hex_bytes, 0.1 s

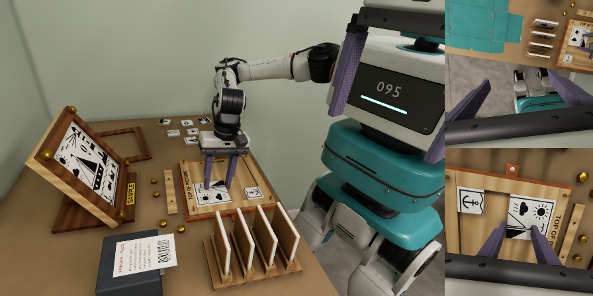R 8 500 594, -9 100 -3, -97 -10 -24, 53. L 220 154 314, 0 100 0, -52 0 86, 128. Base. Camera 1391, 2 53 85, 100 -5 0

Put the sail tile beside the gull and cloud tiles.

7F380279A80080080095B800800800800800800000800800800
